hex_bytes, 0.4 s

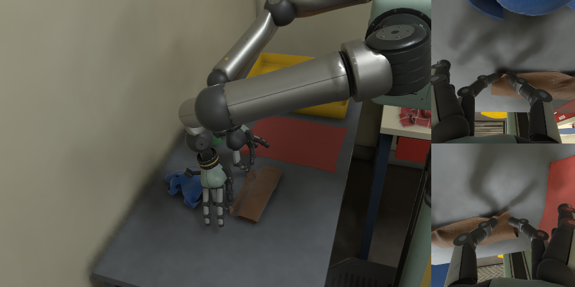R 38 960 1127, 29 95 -12, 51 -5 86, 18, tips 0 -19 144, 23 94 136, 0 16 145, -23 95 135. L -36 959 960, 27 96 -9, 39 -2 92, 17, tips 0 19 145, 23 -92 137, 0 -17 145, -23 -95 135. Base. Camera 998, -4 61 79, 100 7 0

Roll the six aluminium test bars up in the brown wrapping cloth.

7118C359389FA04A18B7C8008067FA8008297DD80080680C8008267DC6FB76657F7FDA37629B7E8008007F98007A57C28008027FF8007CE7D0800800800
